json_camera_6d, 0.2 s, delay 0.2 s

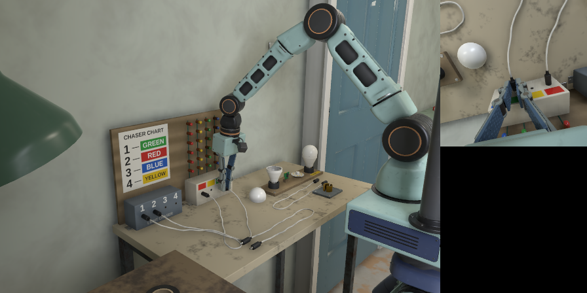R 16 127 1263, -8 93 37, -71 21 -67, 12. Base. Camera 523, -1 -96 -27
{"arm": {"position": [0.016, 0.127, 1.263], "rotation": [0.696, 0.317, -0.644, -0.713, 0.205, -0.670], "gripper": 0.012}, "base": [0.000, 0.000, 0.000]}

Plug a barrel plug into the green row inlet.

{"arm": {"position": [0.004, 0.124, 1.275], "rotation": [0.694, 0.324, -0.643, -0.715, 0.204, -0.669], "gripper": 0.000}, "base": [0.000, 0.000, 0.000]}
